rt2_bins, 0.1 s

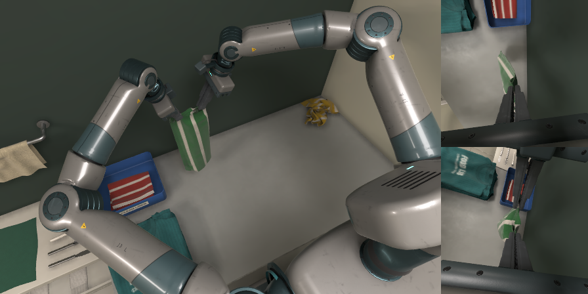R 696 77 488, 24 34 -91, 96 5 27, 3. L 692 166 481, 25 -32 -91, 97 6 25, 4. Base. Camera 54 279 1119, 56 -23 -79, -42 -91 -4

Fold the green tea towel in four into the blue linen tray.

0 129 128 128 128 128 128 255 129 128 128 128 128 127 255 128 128 128
